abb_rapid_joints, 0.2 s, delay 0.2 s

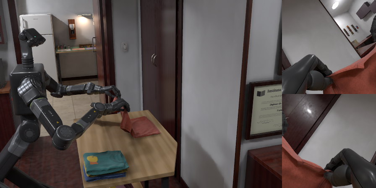R joints 36 44 -49 113 -4 -29 61, 549 -104 197, 64 37 -68, 63 27 73, 0, tips 15 41 124, 21 52 126, 4 48 126, -12 46 122, -28 48 109. L joints 28 47 -38 112 11 -22 45, 550 148 196, 63 -37 -68, -62 28 -73, 0, tips 12 -43 124, 21 -51 126, 2 -52 126, -13 -47 122, -28 -49 109. Torso joints 310. Base. Camera 208 -1812 834, 24 92 -30, 97 -26 -3
T_ROB_R: MoveAbsJ [35.8,44.5,-49.2,113.2,-4.0,-28.9,61.2], vmax, fine, tool0;
T_ROB_R: g_MoveTo 0.0;
T_ROB_R: Set_thumb [15.4,41.2,124.1];
T_ROB_R: Set_index [21.0,51.9,125.9];
T_ROB_R: Set_middle [4.4,48.2,126.0];
T_ROB_R: Set_ring [-12.4,46.4,121.9];
T_ROB_R: Set_little [-28.0,48.4,109.1];
T_ROB_L: MoveAbsJ [27.9,46.6,-37.7,112.2,11.1,-22.4,44.7], vmax, fine, tool0;
T_ROB_L: g_MoveTo 0.0;
T_ROB_L: Set_thumb [12.1,-43.5,124.3];
T_ROB_L: Set_index [21.4,-51.4,126.0];
T_ROB_L: Set_middle [2.4,-51.7,125.9];
T_ROB_L: Set_ring [-12.7,-47.3,121.6];
T_ROB_L: Set_little [-27.9,-49.0,109.3];
Set_torso [310.0];
Set_base [0.0,0.0,0.0];

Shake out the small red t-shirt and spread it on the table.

T_ROB_R: MoveAbsJ [26.9,45.2,-46.8,116.9,-9.8,-28.2,62.4], vmax, fine, tool0;
T_ROB_R: Set_thumb [20.4,79.7,101.0];
T_ROB_R: Set_index [18.9,28.0,113.7];
T_ROB_R: Set_middle [4.9,35.4,118.7];
T_ROB_R: Set_little [-27.9,48.4,109.1];
T_ROB_L: MoveAbsJ [19.2,47.7,-35.5,115.9,4.9,-20.9,47.6], vmax, fine, tool0;
T_ROB_L: Set_thumb [21.2,-82.9,100.5];
T_ROB_L: Set_index [18.6,-26.4,114.0];
T_ROB_L: Set_middle [4.8,-38.7,118.9];
T_ROB_L: Set_ring [-12.7,-47.2,121.6];
T_ROB_L: Set_little [-27.5,-49.5,109.3];
Set_torso [311.2];
